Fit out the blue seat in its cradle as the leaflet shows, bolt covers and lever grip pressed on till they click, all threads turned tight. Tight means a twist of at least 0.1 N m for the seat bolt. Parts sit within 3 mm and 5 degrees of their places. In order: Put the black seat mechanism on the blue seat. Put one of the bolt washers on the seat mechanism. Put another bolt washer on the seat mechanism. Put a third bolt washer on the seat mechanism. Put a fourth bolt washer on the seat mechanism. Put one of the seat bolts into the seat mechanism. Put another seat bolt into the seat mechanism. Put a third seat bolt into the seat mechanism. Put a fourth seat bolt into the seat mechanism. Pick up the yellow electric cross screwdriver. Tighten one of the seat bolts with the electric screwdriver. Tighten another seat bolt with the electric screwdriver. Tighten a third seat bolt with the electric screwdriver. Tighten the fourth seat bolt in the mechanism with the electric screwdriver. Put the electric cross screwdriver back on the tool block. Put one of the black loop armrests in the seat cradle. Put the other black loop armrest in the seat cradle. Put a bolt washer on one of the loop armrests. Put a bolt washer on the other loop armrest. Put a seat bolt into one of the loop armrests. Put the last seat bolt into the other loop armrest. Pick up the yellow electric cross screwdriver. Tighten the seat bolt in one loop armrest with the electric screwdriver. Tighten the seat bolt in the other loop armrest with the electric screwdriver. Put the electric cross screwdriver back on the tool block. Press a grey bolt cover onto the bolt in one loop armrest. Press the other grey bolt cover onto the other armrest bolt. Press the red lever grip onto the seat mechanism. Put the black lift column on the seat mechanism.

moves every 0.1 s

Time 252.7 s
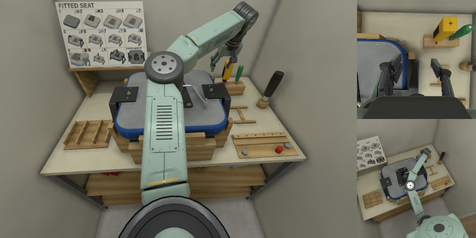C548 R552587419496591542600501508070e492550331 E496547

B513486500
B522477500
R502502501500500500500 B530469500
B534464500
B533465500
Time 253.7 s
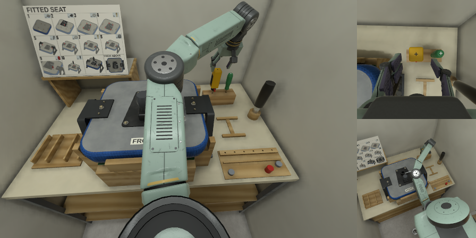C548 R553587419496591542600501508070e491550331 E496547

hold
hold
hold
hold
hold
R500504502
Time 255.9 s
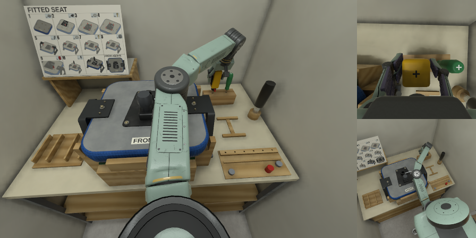C548 R552608428496591542600500508060e495561334 E496547

R500500500500500500460
R500500500500500500460
R500500499500500500460
R500500500500500500490
R500500500500500500490
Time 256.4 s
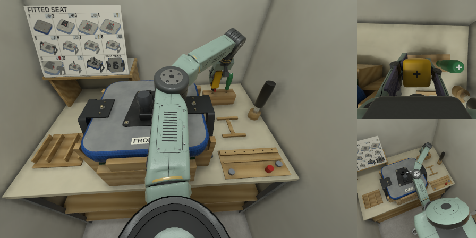C548 R552608428496590543600500508042e495561334 E496547

R500500500499500500490
hold
hold
hold
hold
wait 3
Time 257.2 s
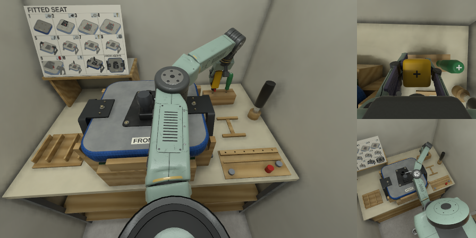C548 R552608428496591542600500508041e495561334 E496547

R500500498
hold
hold
hold
R500494499
R500486499
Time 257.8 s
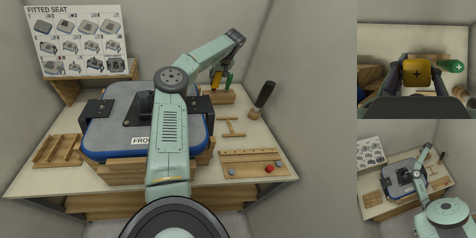C548 R552608427496590542600500508041e495561334 E496547

R500473499
R501465499
R500460499
R500459499
R497455498
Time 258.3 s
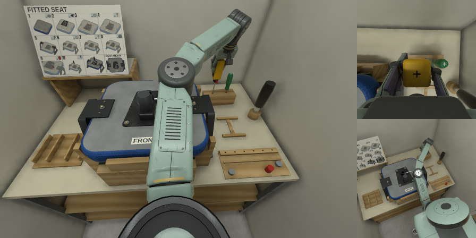C548 R552592427496591541600500508041e499554332 E496547

R493450496
R485448492501499500500
R477449488
R468454484500499500500
R462460480
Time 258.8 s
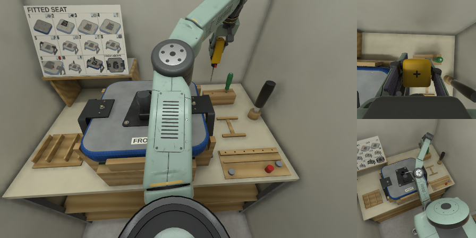C548 R543567422496591542600500509041e495542328 E496547

R458469477499499500500
R455474476e453493487
R452479474e451499488
R450483474499499499500e450500485
R449486474
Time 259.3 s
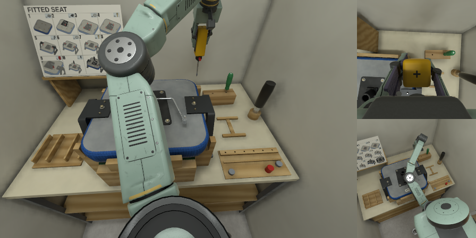C548 R523555411496591542600500510041e472537321 E496547

R449488473499498500500
R449490472
R449492472
R448493472
R449495473499499500500
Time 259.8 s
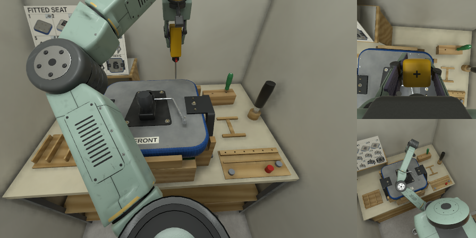C548 R495549396495591542599500512041e449536308 E496547

R449496473
R449498473
R449498473500499500500
R448498472
R449499472499499500500
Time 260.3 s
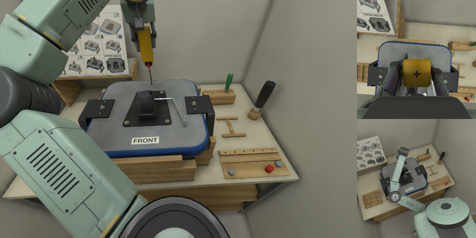C548 R469548383494591542599500513041e431539291 E496547

R448500472
R449500473499499499500
R449500473
R449500472500499500500
R449501472
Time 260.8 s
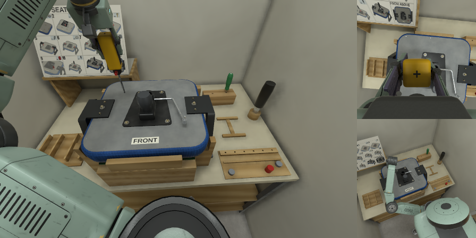C548 R442548369495591541599499514041e420545274 E496547

R453501474499499500500
R458501478499499500500
R470500484
R481500489500499501500
R492499495
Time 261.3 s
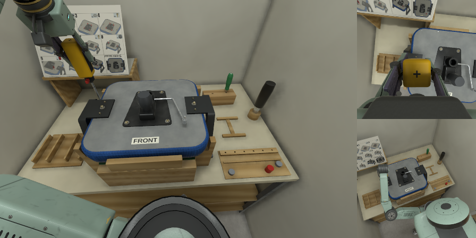C548 R424549359494591541599500516041e415549263 E496547

R498499499
hold
hold
R501504498
R502509497
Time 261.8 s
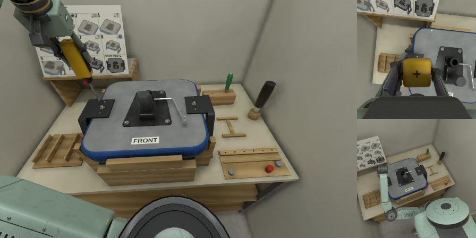C548 R423550358493591541599500516041e415549263 E496547

R501513497
R501512498
R501512499
R500509500500500499500
R500506500
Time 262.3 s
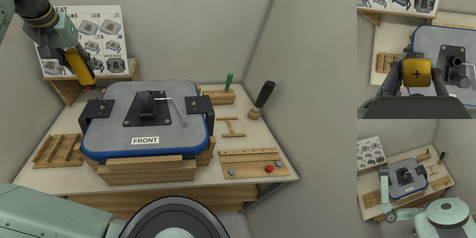C548 R424555357493591541599500516041e413553261 E496547

hold
R500507501
hold
hold
hold
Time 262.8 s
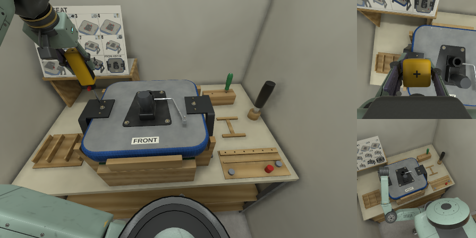C548 R424555357493591541599500516041e413553261 E496547

R500507501
hold
hold
hold
R500507501
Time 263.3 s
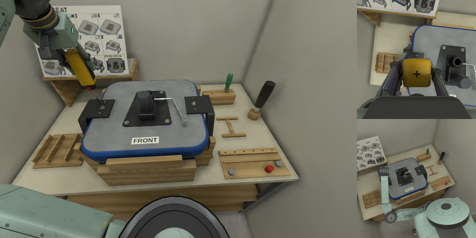C548 R424555357493591541599500516041e413553261 E496547

hold
hold
R499507501
hold
hold
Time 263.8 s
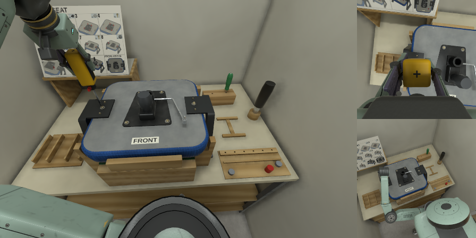C548 R424556357493591541599500516041e413553261 E496547

hold
hold
hold
hold
hold
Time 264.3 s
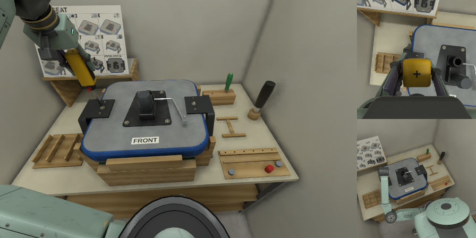C548 R424556357494591541599500516041e413554261 E496547

hold
hold
R500506501
hold
hold
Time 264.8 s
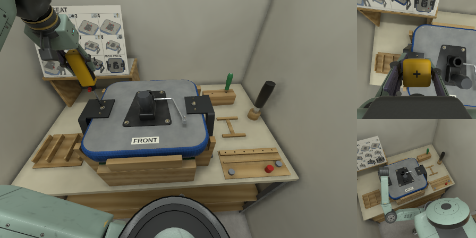C548 R424556357493591541599500516041e413554261 E496547

R500505500
hold
hold
hold
hold
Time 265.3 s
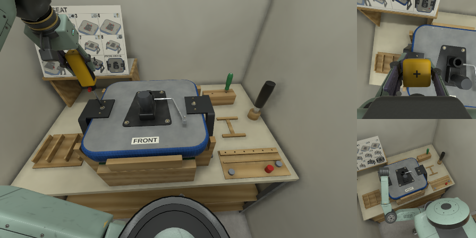C548 R424556357493591542599499517041e413554260 E496547

R500506501
hold
hold
hold
R501503501
R501500501499501500500
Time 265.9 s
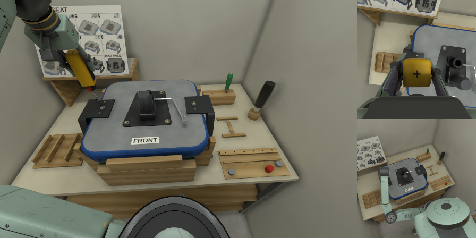C548 R423556357493591541598499518041e413554260 E496547

R501499501499500500500
R500497500499499500500
R500492499
R502486499
R509479500
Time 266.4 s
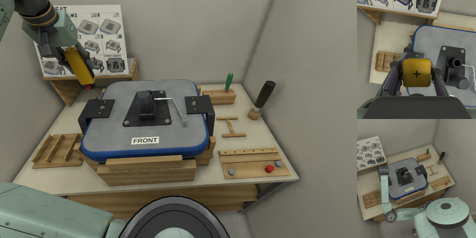C548 R424555357493591540598499519041e414551261 E496547

R517477501
R531477502
R544479503
R552481504500501500500
R553485504
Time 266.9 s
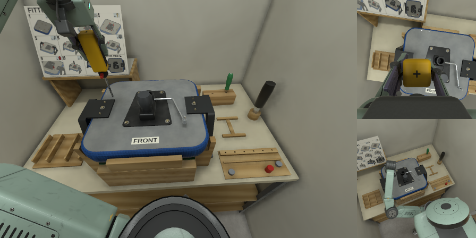C548 R441543359492591540598500519041e419542267 E496547

R553490503
R554493503500501500500
R554496504
R556498504
R554501503
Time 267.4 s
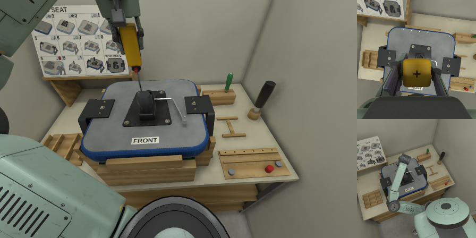C548 R468540360493591540598500518041e426534277 E496547

R555502503500501500500
R555505503
R554507504500501499500
R554510504e520501531
R552511503500501500500e521504533
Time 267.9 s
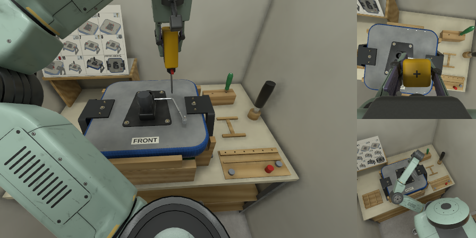C548 R497543362493591540599500517041e437529289 E496547

R548512503500501500500
R542511503
R530508501e514500515
R518505501e509505513
R508502500
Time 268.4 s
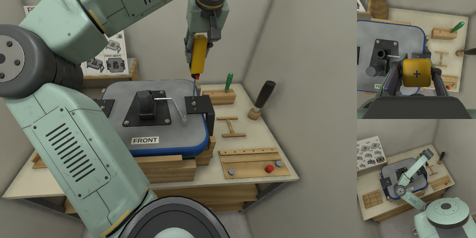C548 R515548363493591540599500516041e446529300 E496547

R503500500500501500500
hold
hold
R500504499
R500510498501500500500
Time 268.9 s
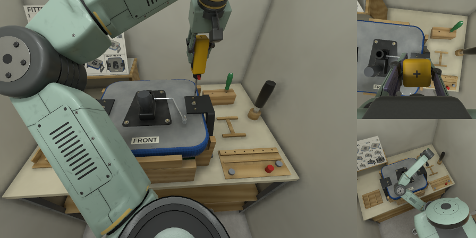C548 R516549363494591540599500515041e446530301 E496547

R500513498
R500513499
R500512499
R500509500
R500506500
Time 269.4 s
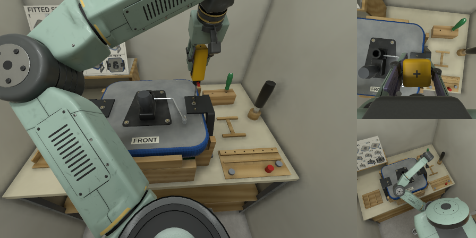C548 R516555363494591541599500515041e444532301 E496547

hold
hold
hold
hold
R500506501
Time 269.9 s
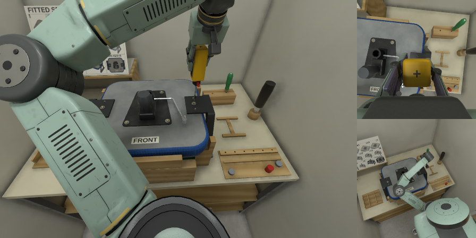C548 R516555363494591542599500515041e444532301 E496547

hold
hold
R499506501
hold
hold
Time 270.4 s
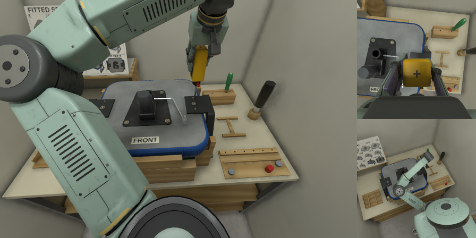C548 R516555363494591542599500515041e444532301 E496547

R500506501
hold
R500506501
hold
hold
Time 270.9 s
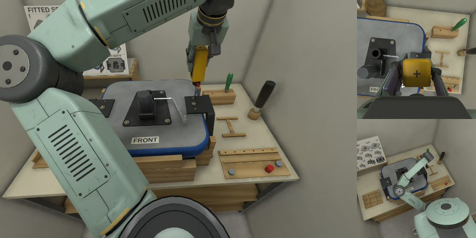C548 R516556363494591542599500516041e444532301 E496547

hold
hold
R500506501
hold
hold
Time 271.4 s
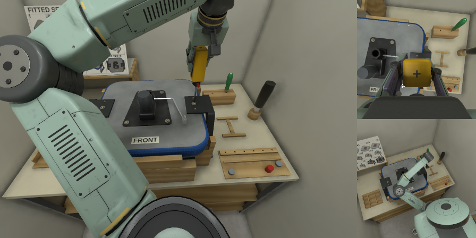C548 R516556363494591542599500516041e444532301 E496547

hold
hold
hold
hold
hold
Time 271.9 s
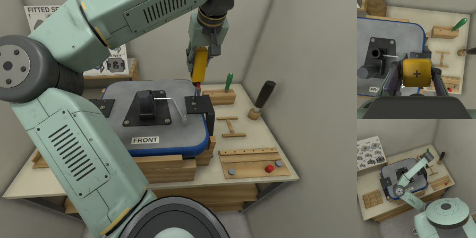C548 R516556363493591542599500516041e444532301 E496547

hold
R500506501
hold
hold
R500506501
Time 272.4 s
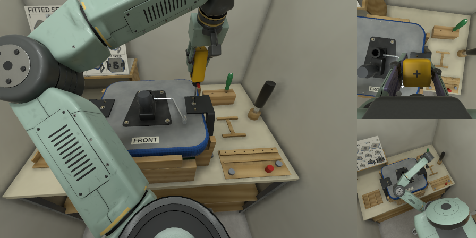C548 R516556363493591542599500517041e444532301 E496547

hold
hold
hold
R500503501499502500500
R500500501499501500500
R500499501499500500500
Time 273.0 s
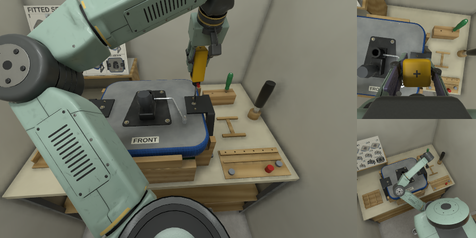C548 R516556363493591541598500518041e444532301 E496547

R500497500500499500500
R500492500
R501485501
R505480508
R510479518500501500500
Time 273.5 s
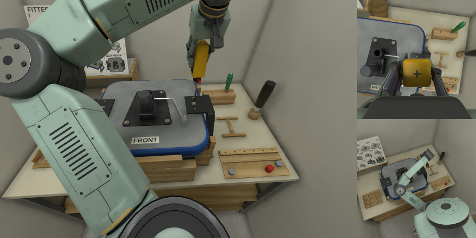C548 R516552363493591541598500518041e447530301 E496547

R517486532e527505527
R524493543500502500500e534511535
R527505548500502500500
R527511549501502500500
R526517548502502500500
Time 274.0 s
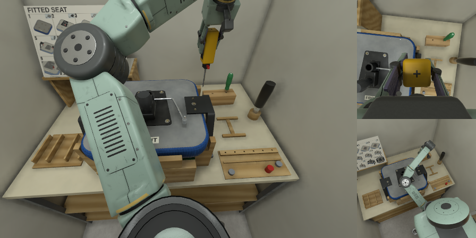C548 R528550385494591540599500516041e464532315 E496547

R526522547502502500500
R525526544501502500500
R524529542501502499500
R522532541501502499500
R522535540501502500500
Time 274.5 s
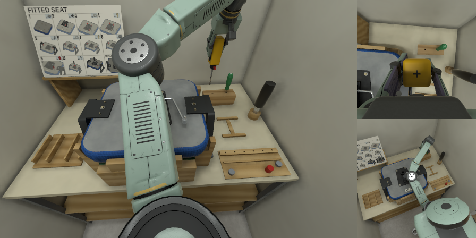C548 R540564407495591541599499513041e481540325 E496547

R521537539501502500500
R521537536501502500500
R518537533501502500500
R516533529501502500500
R512525521
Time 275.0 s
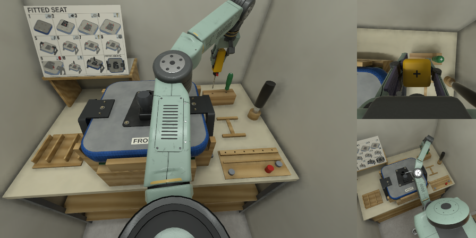C548 R550582425496591541600500509041e499551331 E496547

R507514513501501500500
R504506506
hold
hold
hold
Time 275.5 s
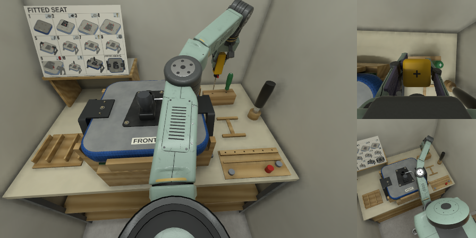C548 R552587429497591541600500508041e503553332 E496547

R499504498
R499510498
R499514498500501499500
R499514499
R500513499
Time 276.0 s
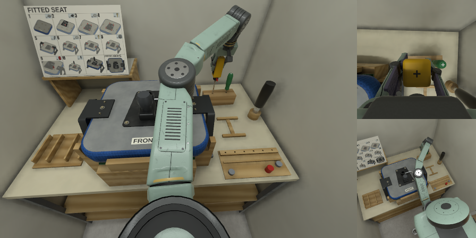C548 R552592428498591542600499508041e499556333 E496547

R500514499
R500518500
R500522500
R500525500
R500525500
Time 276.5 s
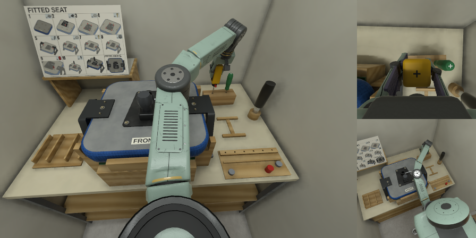C548 R552601428498591542600499508041e496560334 E496547

R500519500
R500512499
R500505499
hold
R501500500
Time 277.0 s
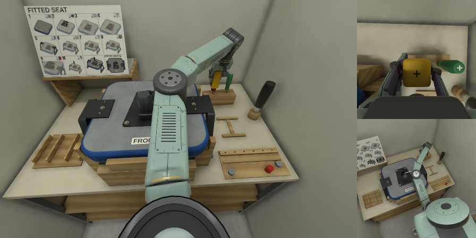C548 R552608428498591542600499508041e495563334 E496547

hold
hold
Re500495499
Re500487497
Re502482496
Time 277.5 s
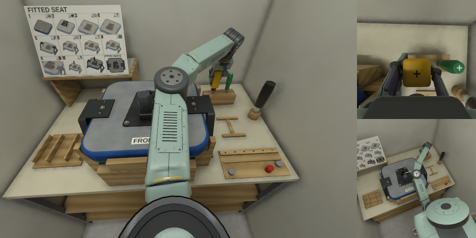C548 R552608428498591542600499508041e495561334 E496547

Re504480496
Re505480495
Re505482495
R500500500
hold
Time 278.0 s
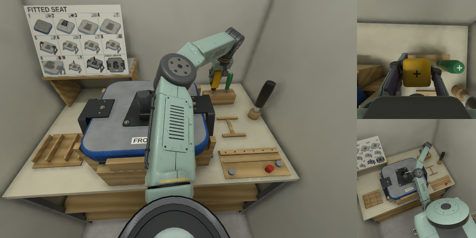C548 R552608428498591542600499508041e497552332 E496547

hold
R500501500500500500528
hold
hold
hold
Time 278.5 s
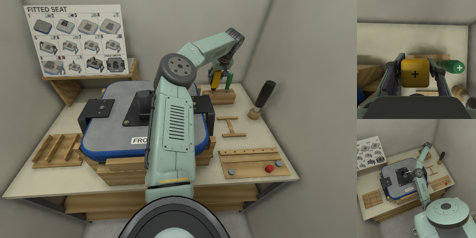C548 R552608428497591542600499508057e497552332 E496547

hold
hold
R500498500
R500493497
R500486494
